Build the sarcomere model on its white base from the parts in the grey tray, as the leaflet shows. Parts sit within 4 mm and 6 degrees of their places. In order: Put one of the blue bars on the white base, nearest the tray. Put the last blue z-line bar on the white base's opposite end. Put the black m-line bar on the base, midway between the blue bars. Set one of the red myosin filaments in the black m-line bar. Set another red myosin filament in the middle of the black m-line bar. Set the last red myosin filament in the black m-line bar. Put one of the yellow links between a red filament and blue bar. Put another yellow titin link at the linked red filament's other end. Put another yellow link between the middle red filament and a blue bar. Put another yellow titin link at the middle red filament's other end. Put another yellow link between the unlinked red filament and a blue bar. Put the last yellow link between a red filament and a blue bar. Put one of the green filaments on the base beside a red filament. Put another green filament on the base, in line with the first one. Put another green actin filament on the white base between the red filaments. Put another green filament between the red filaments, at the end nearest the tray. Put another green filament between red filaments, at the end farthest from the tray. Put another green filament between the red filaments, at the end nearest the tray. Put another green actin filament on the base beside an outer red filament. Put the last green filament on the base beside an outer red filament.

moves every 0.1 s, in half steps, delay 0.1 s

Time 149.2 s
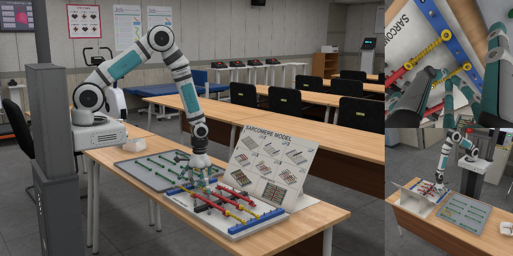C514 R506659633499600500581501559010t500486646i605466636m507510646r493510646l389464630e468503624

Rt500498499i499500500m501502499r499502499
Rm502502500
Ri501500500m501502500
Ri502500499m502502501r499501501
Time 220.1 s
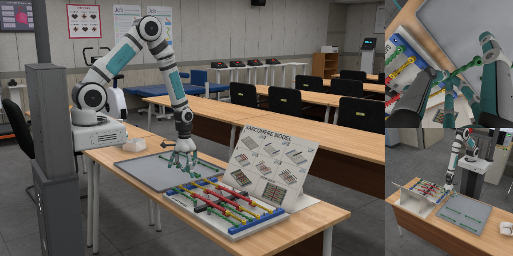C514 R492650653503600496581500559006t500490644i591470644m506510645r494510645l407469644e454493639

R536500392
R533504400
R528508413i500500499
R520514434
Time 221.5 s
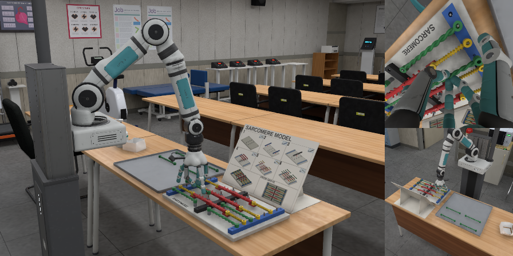C514 R502654623503600496581500559006t500490644i589471645m506510645r494510645l407469644e464497620

hold
R498498498
hold
Ri507498496l493498494
Ri516495490l491497493
Ri517495489l489497492
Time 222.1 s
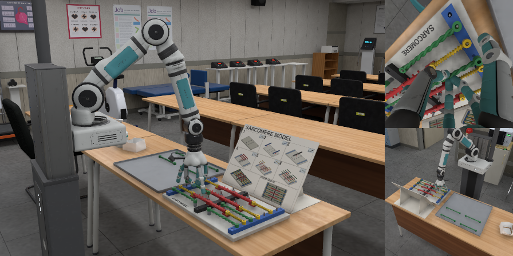C514 R502654623503600496581500559006t500490644i590470644m506509645r494509645l406469643e464497620

Ri516495489l486496489
Ri511497492
hold
hold
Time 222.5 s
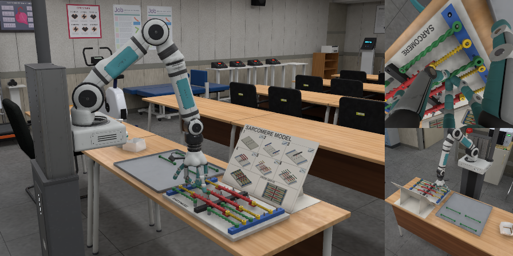C514 R502654623503600496581500559006t500490644i609465632m506509645r494509645l392465632e464497620

hold
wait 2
R498502498
R498504498502498498500
R498510498
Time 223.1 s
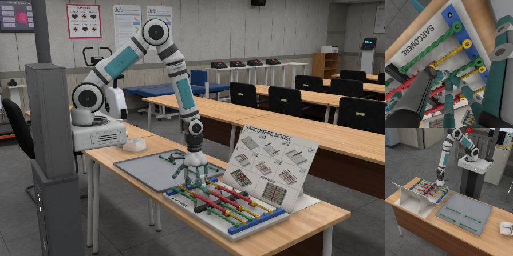C514 R502655623503600496581500559006t500490644i612464630m506509645r494509645l389464630e464497620

R498514498
R500518500
R498518500
R498510500
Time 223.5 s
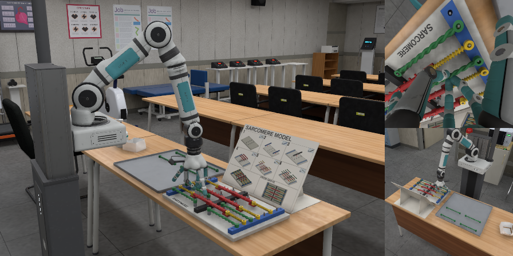C514 R502658623504600496580499560006t500490644i612464630m506509645r494509645l389464630e466499620

R498502498
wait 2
Rt500522484m490481486r510481486
Rt500508495m496493496r504493496
Rt500499500m501500500r499500500
Rm501501500r499501500
Rt500500499
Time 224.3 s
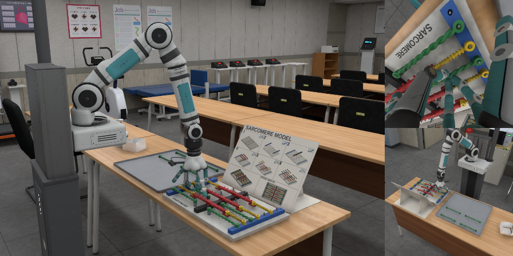C514 R502659623504600496580499560008t500488645i612464630m507510645r493510645l389464630e467500620

Rt500500499m500501499r500501499
Rt500498499m501502499r499502499
Rm502502500
Rm501501500
Rt500499501m501501501r499501501
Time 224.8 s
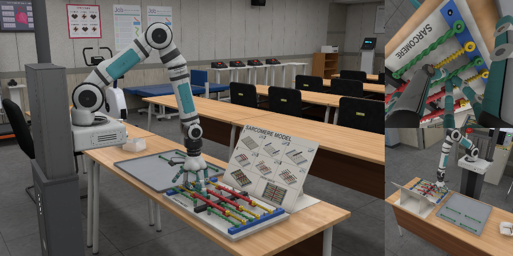C514 R502659623504600496580499560014t500485644i612464630m508513645r492512644l389464630e467500620

Rt500498501m502502501r498502501
Rt500497502r498502502l500500501
Rm502502501
Rt500498501i501499499r499501501
Rl499499499
R500496500
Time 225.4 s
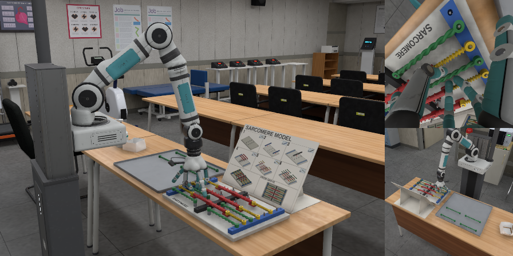C514 R502659623504600496580499560020t500482646i612464629m510515646r490515646l389464631e467500620

R500482500t500499500
R497468506
R489460529
R481462558
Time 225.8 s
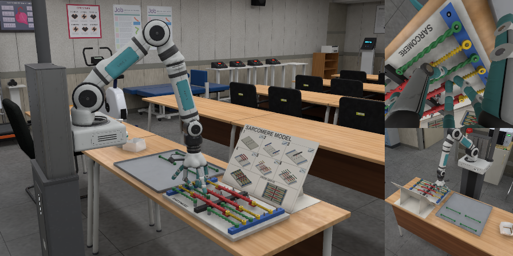C514 R502655625504600496580499560021t500481646i613463629m511515646r490515646l388463629e465498620

R474474585502500502500
R467486600
R468494606502500502500
R468498606502500502500
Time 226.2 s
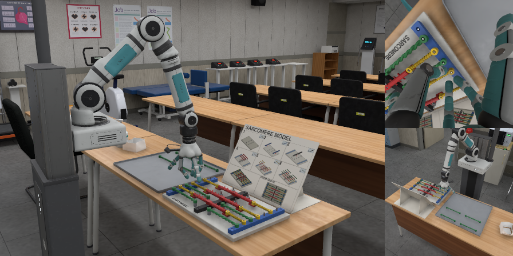C514 R496650643503600497580499560021t500481646i613463629m511515646r490515646l388463629e458493630

R466500606504500502500
R466500606504500502500
R468498606504500502500
R468498606504500504500
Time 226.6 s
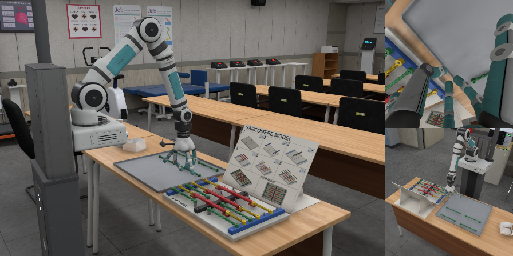C514 R489650666502600498580499559021t500481646i613463629m511515646r490515646l388463629e453494643

R468498606
R468498606504500502500
R468498606504500502500
R470498603504502504500
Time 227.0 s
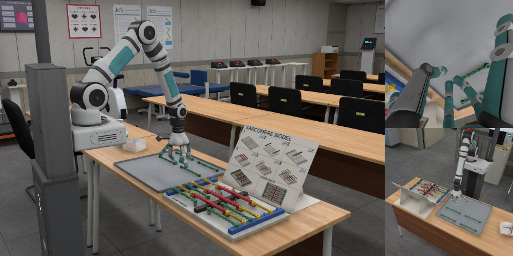C514 R481650689501600500581499559021t500481646i613463629m511515646r490515646l388463629e447497654

R470498603
R468498606504500502500
R468498606
R468498604504500502500
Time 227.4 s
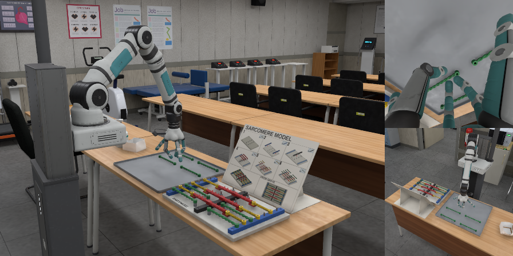C514 R474650712500600502581499559021t500481646i613463629m511515646r490515646l388463629e442502665

R468502604504500504500
R469508601
R474520589
R477534573504500502500
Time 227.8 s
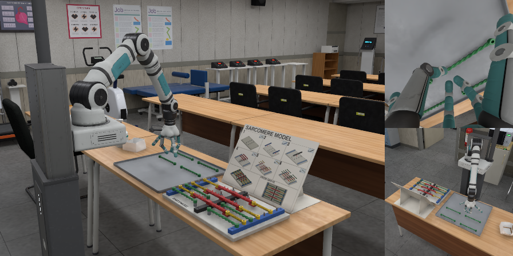C514 R467652735498600503581500559021t500481646i613463629m511515646r490515646l388463629e437509674

R486542544
R494540521
R498524504
hold
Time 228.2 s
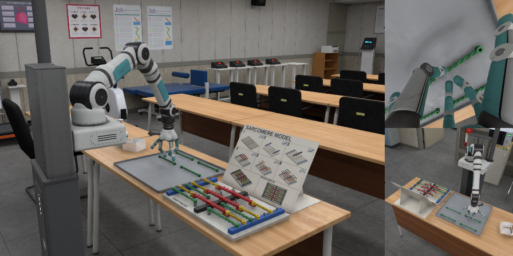C514 R465661743497600504581500559021t500481646i613463629m511515646r490515646l388463629e436519681

hold
R500496498
hold
hold
R500496498
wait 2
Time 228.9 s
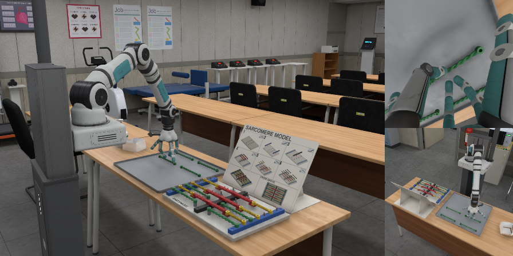C514 R465661743497600504581500559021t500481646i613463629m511515646r490515646l388463629e436520681

hold
R502510496
R502524496
R500528496
R500520496
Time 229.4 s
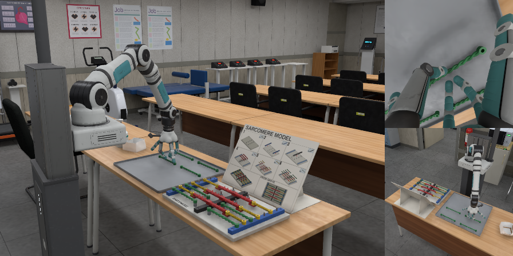C514 R465663743497600504581500559021t500481646i613463629m511515646r490515646l388463629e437522682

R500508498
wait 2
Rt500501500m500499500r500499500
Rt500504500m498497500r502496500
hold
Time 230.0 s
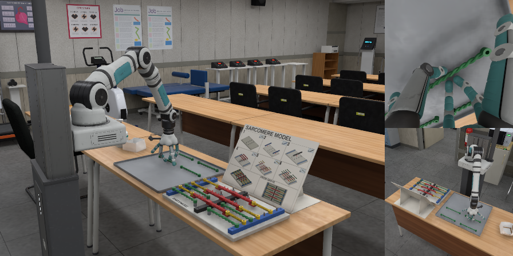C514 R465666743497600504581500559021t500481646i613463629m511515646r490515646l388463629e437524683

Rt500504500m497496500r503496500
Rt500504500m497496500r503496500
Rt500504500m497496500
Rt500501500m500499500r501499500
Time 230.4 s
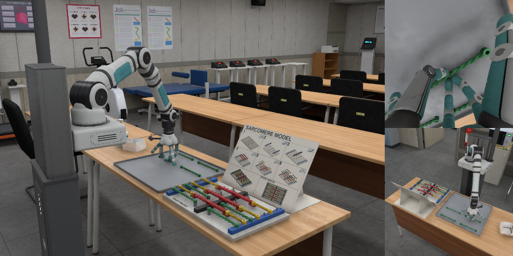C514 R465666743497600504581500559012t500486646i613463629m508511647r492511647l388463629e437524683

Rt500512492i497501503m494491493r507490492l502501502
Rt500523483i494502505m488483485r513482484l504502504
Rt500525480m486481483r514480482l506502505
R500496498t500526480i494502505r514480483l506502505
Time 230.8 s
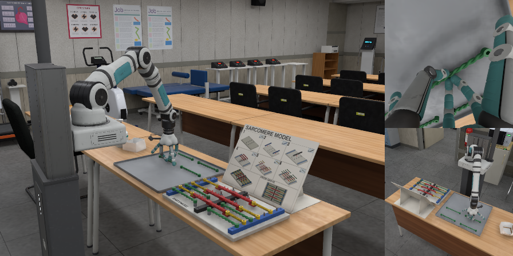C514 R465666743497600504581500559006t500488645i611464631m507509645r494509646l389464630e437524683

R500484498t500528477i494502505m485479481r515478480l506502505
R500468496t500528477i494502505l506502505
R503448490i494502504m485478480r515477479l506502504
R510436479i494502504l506502504
